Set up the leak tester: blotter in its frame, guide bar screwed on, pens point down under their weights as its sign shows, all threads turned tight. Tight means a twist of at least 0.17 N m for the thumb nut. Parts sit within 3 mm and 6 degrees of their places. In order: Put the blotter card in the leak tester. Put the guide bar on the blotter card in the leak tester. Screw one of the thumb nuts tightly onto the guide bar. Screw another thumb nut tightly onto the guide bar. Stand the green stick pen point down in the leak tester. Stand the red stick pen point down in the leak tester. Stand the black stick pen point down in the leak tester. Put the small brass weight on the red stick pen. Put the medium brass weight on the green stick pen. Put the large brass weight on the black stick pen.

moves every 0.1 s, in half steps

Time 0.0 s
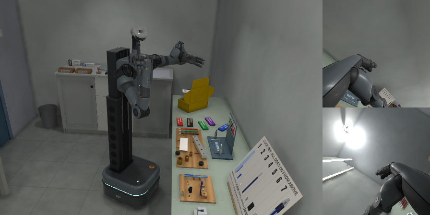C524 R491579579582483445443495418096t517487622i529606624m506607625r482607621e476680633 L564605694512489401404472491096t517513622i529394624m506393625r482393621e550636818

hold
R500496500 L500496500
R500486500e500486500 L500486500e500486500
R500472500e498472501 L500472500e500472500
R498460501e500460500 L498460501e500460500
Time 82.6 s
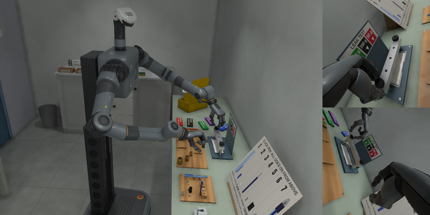C524 R564688542552584487575462554008t516529624i525563625m506544575r487540567e440637503 L599696632499600500428499569032t516477624i526429625m506429625r487460566e515638705

L452496533494522510500r500500501
L438504541494528513500
L431510545495530515500
L428512544496532516500
R498500497 L432512542496530516500
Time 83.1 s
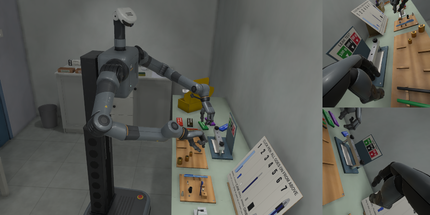C524 R564688542552584487575462554008t516529624i525563625m506544575r487540567e440637503 L582698643486599497449496586031t516477624i526429625m506430624r487460567e508634718

L444510535496526514500
L456508528497520511500
L474504515497512506500
hold
hold
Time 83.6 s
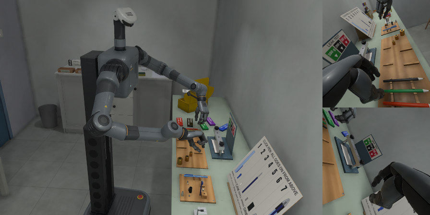C524 R563688542552584487575462554008t516529624i525563625m506544575r487540567e440637503 L573700647480598496460495592031t516477624i526429625m506430624r487460567e505632722

hold
hold
Lt500504501i500495501m500504498
Lt500515502i501484502m500516487
R501500502 L499500503t500527500i502473500m500525470
Lt501530497i503472497m500522461
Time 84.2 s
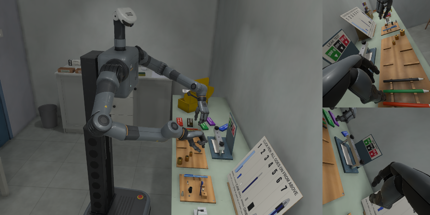C524 R564688542552584487575462554008t516529624i525563625m506544575r487540567e440637503 L573700647480598496460495592044t516490625i527414627m506446611r487460567e505632722

Lt501523496m500510469
Li501491498m500502480
Lt500505499m500500491
Li500499500m500500495
hold
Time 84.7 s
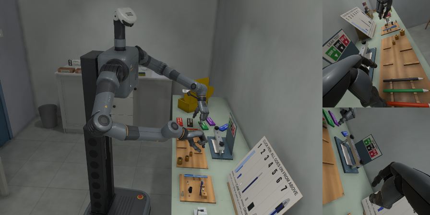C524 R564688542552584487575462554008t516529624i525563625m506544575r487540567e440637503 L573700647480598496460495592072t517513622i529395624m506456576r487460567e505632722

Lt500488502i500505501
L500502500i499511501
L500506500t500489501i499511501
L500508500t500490500i499512500
L500508500t500489500i499512500
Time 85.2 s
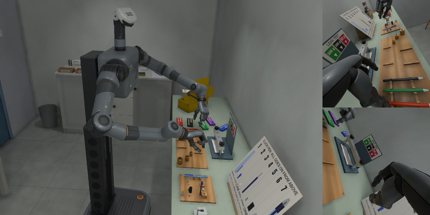C524 R564688542552584487575462554008t516529624i525563625m506544575r487540567e440637503 L574701647480598496460495592051t517499624i528407625m506456575r487460567e505633722

L500508500t500488500i499512500
L500508500t500487500i499512500
L500508500t500489500i499512500
L500508500t500491500i499512500
L500508500t500493500i499512500
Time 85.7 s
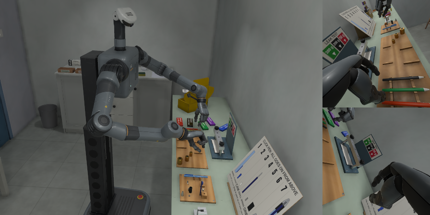C524 R564688542552584487575462554008t516529624i525563625m506544575r487540567e440637503 L574703647480598496460495592025t517482624i526427625m506456575r487460567e505634721

L500508500t500493500i499512500
L500508500t499491500i499506500
L500508500t500496500
L500508500t500493498i499509497m500500499r500500499
L498508501t500499500i500502500m500501500r500499500
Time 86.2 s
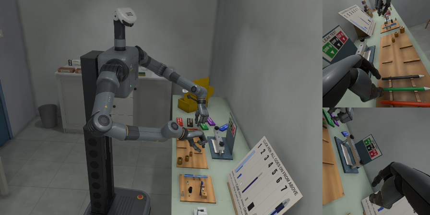C524 R564688542552584487575462554008t516529624i525563625m506544575r487540567e440637503 L574705647480598496460495592010t517473624i525438625m506456575r487460567e505634720

L498506501t500498499i500502499
L500506500t501489497i499509497m500500498r500500498
L500508500t500499500i500498500m500499500r500501500
L500508500t500498500i500501500r500501500
L500508500t501491498i500507497m500500498r500500499
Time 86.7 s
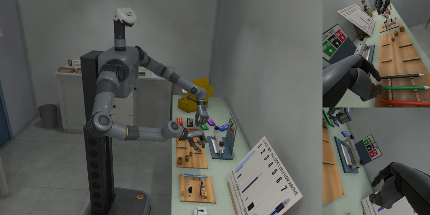C524 R564688542552584487575462554008t516529624i525563625m506544575r487540567e440637503 L574707647480598496460495592003t517468622i525442624m506456574r487460566e505635720

L500508500t500501501i500499501m500500501r500499501
L500508500t501493498i500505498m500501499r500499499
L500508500t499506502i501491503m500500502r500500501
L500508500
L499508498t499506502m500500501
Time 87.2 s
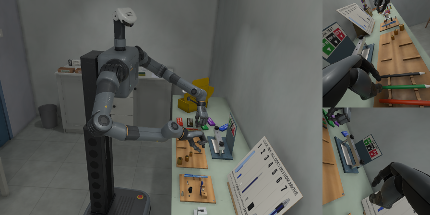C524 R564688542552584487575462554008t516529624i525563625m506544575r487540567e440637503 L574709647480598496460495592001t517466623i525441624m506456575r487460566e505636719

L499508498
L500508500
L499508503
L499508503
L498508501
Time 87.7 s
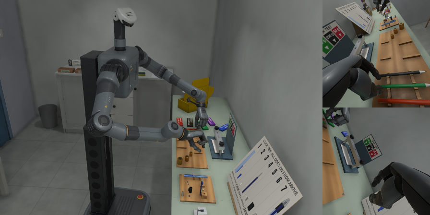C524 R564688542552584487575462554008t516529624i525563625m506544575r487540567e440637503 L574712647480598496460495592005t517469624i525439625m506456575r487460566e505637718

L500506500501500502500
L500504500
L501502497
L499502498
hold
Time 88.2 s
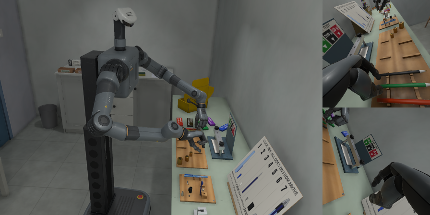C524 R564688542552584487575462554008t516529624i525563625m506544575r487540567e440637503 L574713647479598497460494592005t517469624i525439625m506456575r487460566e505638717

hold
hold
L501520502
L501538502
L498538501
L500524500t500496500i500502500
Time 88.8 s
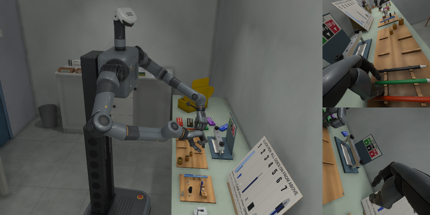C524 R564688542552584487575462554008t516529624i525563625m506544575r487540567e440637503 L573719647479598497460494592005t517469624i525439625m506456575r487460566e505640715

L500510500501500497500t500494500i500504500
Lt500494500i500504500
Lt500495500i500505500
L500498500t500495500i499505500
Lt501497499i500503499
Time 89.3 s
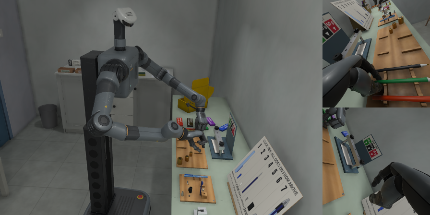C524 R564688542552584487575462554008t516529624i525563625m506544575r487540567e440637503 L574720647480598497460494592000t516463624i524443626m506456575r487460566e505641715

Lt501494497i500506497m500500497r500500498
L500498500t501494497r500500497
L500492500t501492498i499508498m500500497
L500484500m500500497r500500497
L500476500498500497500m500500497r500500497e502486515
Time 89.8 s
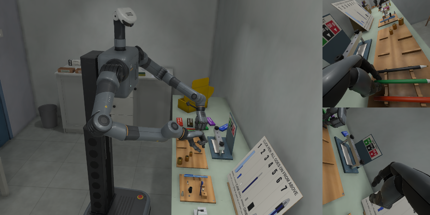C524 R564688542552584487575462554008t516529624i525563625m506544575r487540567e440637503 L574718647480598497460495592000t516462624i524443625m506456571r487460563e505640715

L502468499498500492500m500500497
L502462496498502485500m500500497r500500497
L503456494496504477500
L503452494495504471500m500500497r500499498
L502452492494504466500
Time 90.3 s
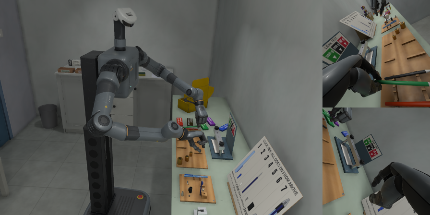C524 R564688542552584487575462554008t516529624i525563625m506544575r487540567e440637503 L575706646500600494462505593000t516462624i524443625m506456566r487459559e501636723

L503452489493504465500
L506452490492506466500i499508497m500499499r500499499
L507452489493506465500
L506454490493504465500
L505454488493504465500
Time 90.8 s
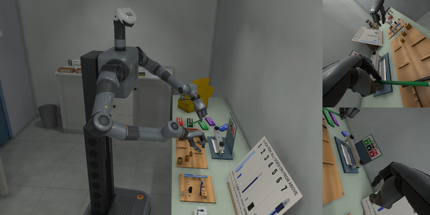C524 R564688542552584487575462554008t516529624i525563625m506544575r487540567e440637503 L578693643532594488471522593000t516462624i524444625m506455565r487458558e493634729

L506456487493506465500
L513460483493506465500
L517466478493504465500
L523472475493504465500
R499500498 L525476472493504465500
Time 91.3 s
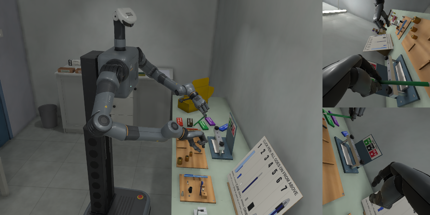C524 R564688542552584487575462554008t516529624i525563625m506544575r487540567e440637503 L583683637560578481485534593000t516462624i524444625m506455565r487458558e487640728

L527478471493504465500
L526478469493504465500
L528478468493504465500
L528478468493506465500
L529478470493506465500
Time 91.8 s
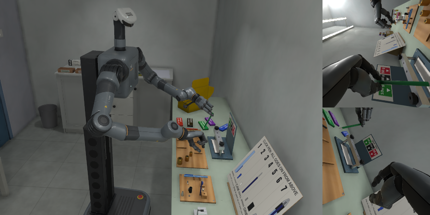C524 R563688542552584487575462554008t516529624i525563625m506544575r487540567e440637503 L592676629581553475502541591000t516462624i524444625m506455565r487458558e486649720

L529480470493504465500
L529480470493504465500
L527482471493504465500
L524486474495504471500
L519494482496502477500
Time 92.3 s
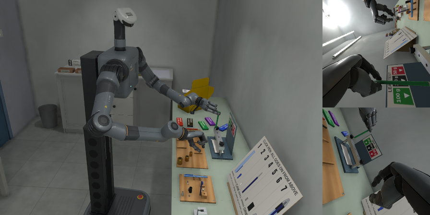C524 R564688541552584487575462554008t516529624i525563625m506544575r487540567e440637503 L600671621592526469518542589000t516462624i524444625m506455565r487458558e490654711

L512500489498502485500
R499500503 L504504495
L502502499499500498500
Lt503493498
hold
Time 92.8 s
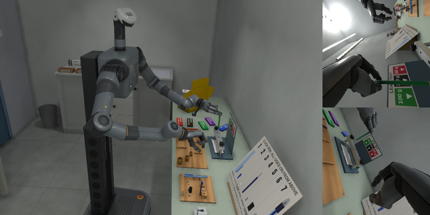C524 R563688542552584487575462554008t516529624i525563625m506544575r487540567e440637503 L601671620593521469521542588000t516462624i524444625m506455565r487458558e492655709

hold
L501504502497500502500
L501506502493500504500
L503508501491500505500
L502510499493500504500
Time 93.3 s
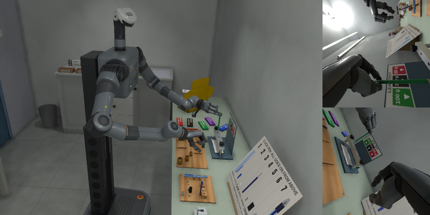C524 R563688542552584487575462554008t516529624i525563625m506544575r487540567e440637503 L601673620592522468519547586000t517462624i524444625m506455565r487458558e492655708

L500514500495500503500
L500518500
L500518500
L499514498
L500510500
